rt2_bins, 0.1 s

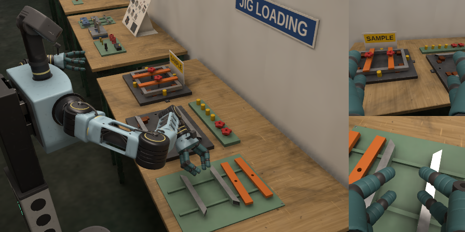R 403 -444 107, 2 -76 -65, -100 -2 -1, 29, tips 19 -22 131, 19 23 131, -19 22 132, -19 -23 132. L 354 401 267, 90 -42 -12, -42 -91 1, 112, tips 19 66 131, 19 -66 131, -19 -66 131, -19 66 131. Base. Camera -237 -1208 966, 48 69 -54, 80 -60 -4

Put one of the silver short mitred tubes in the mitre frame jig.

0 121 124 122 129 128 119 189 128 128 128 128 128 128 128 128 128 128 128 128 128 128 128 128 128 128 0 128 128 128 128 128 128 128 128 128 128 128 128 128 128 128
